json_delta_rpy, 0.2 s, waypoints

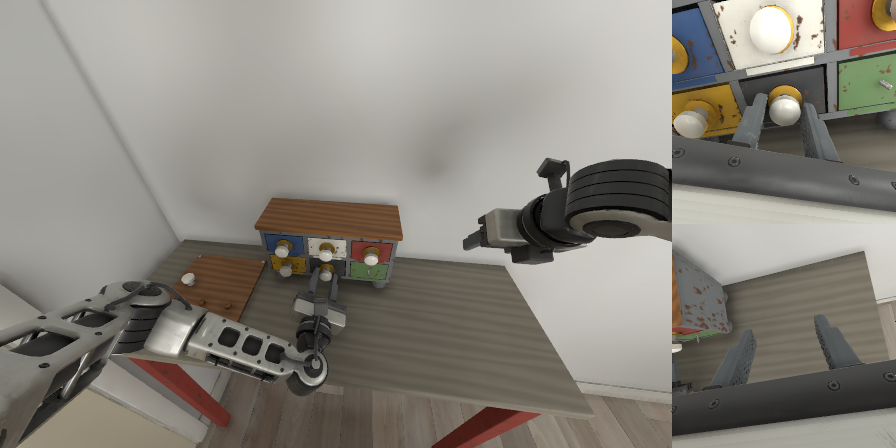R 472 -216 236, 56 2 -83, 5 -100 0, 62. L 477 98 78, 100 5 0, 4 -91 -40, 36. Base. Camera 125 14 526, 78 12 -62, 16 -99 0

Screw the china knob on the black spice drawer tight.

{"right": {"position": {"x": -0.5, "y": 0.2, "z": -0.7}, "rotation": {"roll": 0.2, "pitch": -0.9, "yaw": 0.0}}, "left": {"position": {"x": -0.9, "y": -0.7, "z": -0.1}, "rotation": {"roll": -52.6, "pitch": -2.3, "yaw": 1.2}}}
